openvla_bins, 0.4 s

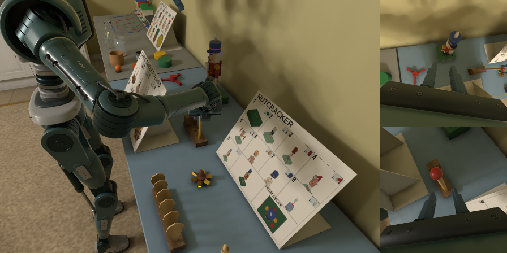R 45 -39 930, -5 26 96, 100 -5 6, 36. L -40 -533 1104, 53 67 51, -2 62 -79, 28. Base. Camera 1474, 0 -79 -62

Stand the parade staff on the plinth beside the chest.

127 130 135 128 128 128 83 128 128 128 128 128 128 66 128 128 128
